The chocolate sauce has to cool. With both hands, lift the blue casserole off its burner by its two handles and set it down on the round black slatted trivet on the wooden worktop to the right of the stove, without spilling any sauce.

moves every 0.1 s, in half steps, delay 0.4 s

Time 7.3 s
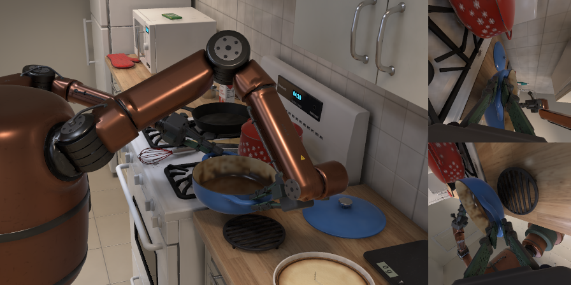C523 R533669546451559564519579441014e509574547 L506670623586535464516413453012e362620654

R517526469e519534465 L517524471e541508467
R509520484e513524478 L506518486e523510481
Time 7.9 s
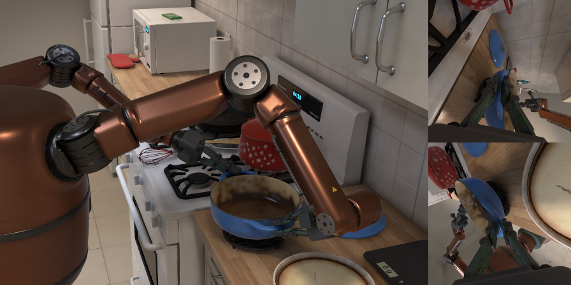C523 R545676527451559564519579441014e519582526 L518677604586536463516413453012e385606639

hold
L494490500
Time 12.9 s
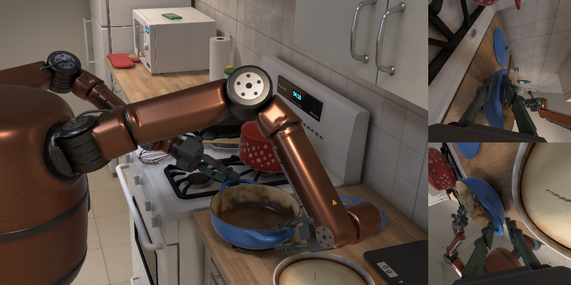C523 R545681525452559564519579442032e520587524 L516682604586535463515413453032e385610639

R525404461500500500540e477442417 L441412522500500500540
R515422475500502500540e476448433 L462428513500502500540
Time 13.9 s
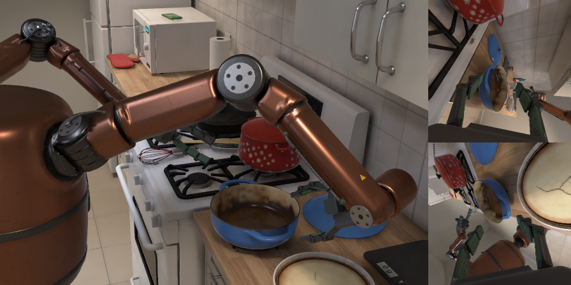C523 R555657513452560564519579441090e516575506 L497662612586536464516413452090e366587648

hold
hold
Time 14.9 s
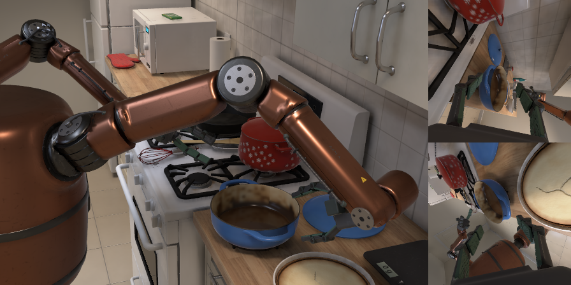C523 R555657513452559565519579442090e517576506 L497662612586536463515413452090e366588648

hold
hold
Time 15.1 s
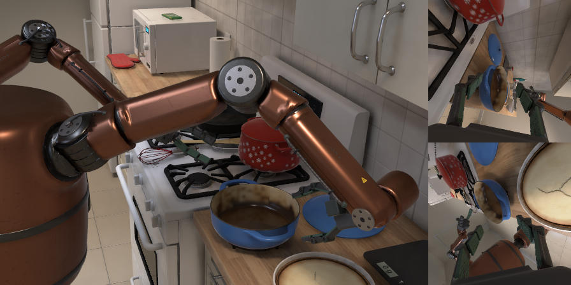C523 R555658513452559565519579442090e517576505 L497662612586536463515413452090e366588648

hold
hold
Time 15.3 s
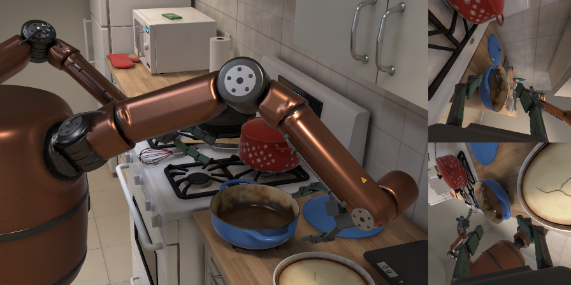C523 R555658513452559565519579442090e517576505 L497662612586535463515413452090e366588648

hold
hold
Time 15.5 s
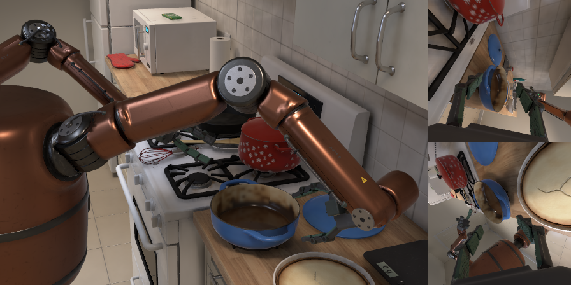C523 R555658513452559565519579442090e517576505 L497662612586535463515413452090e366588648

hold
hold
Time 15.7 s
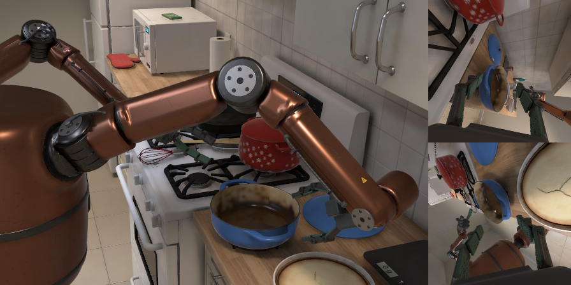C523 R555658513452559565519579442090e517576505 L497662612586535463515413452090e366588648

done
